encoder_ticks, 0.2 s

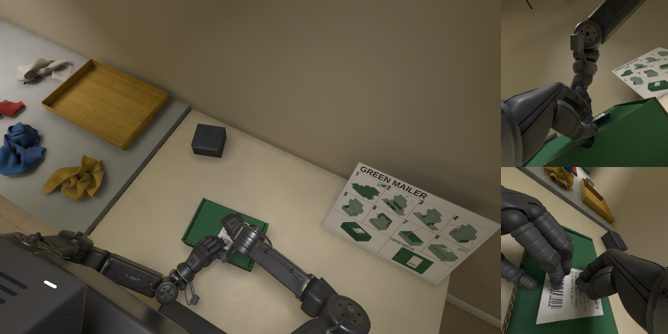R joints 52 35 -95 106 35 -39 26, 396 -7 89, 1 1 -100, 48 88 1, 0, tips 12 37 102, 19 41 105, 3 39 104, -10 42 102, -23 44 92. L joints 6 27 -85 96 -94 -68 125, 330 -13 102, 76 -36 -54, -58 2 -82, 24, tips 13 -19 105, 17 -56 106, 4 -56 105, -11 -56 102, -23 -58 91. Torso joints 849. Base. Camera 208 -181 1036, 41 22 -89, 48 -88 1
2635,2449,967,3256,2441,1600,2346,0,12,37,102,19,41,105,3,39,104,-10,42,102,-23,44,92,2117,2354,1084,3137,981,1276,3468,24,13,-19,105,17,-56,106,4,-56,105,-11,-56,102,-23,-58,91,849,0,0,2048

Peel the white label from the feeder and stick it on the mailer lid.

2632,2448,963,3249,2442,1603,2343,0,14,49,99,16,34,102,4,37,103,-10,43,102,-23,45,92,2088,2355,1093,3143,957,1276,3466,27,12,-16,105,17,-56,106,4,-56,105,-11,-56,102,-23,-58,91,848,0,0,2048
